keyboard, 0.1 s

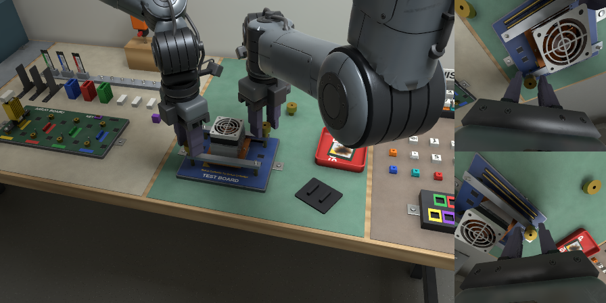R 47 540 669, 0 100 0, 80 0 60, 35. L -106 540 622, 0 100 0, 60 0 -80, 35. Base. Camera 608, -4 67 74, 100 6 0

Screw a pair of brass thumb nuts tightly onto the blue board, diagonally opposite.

R> d1 q12 L> r1 q12
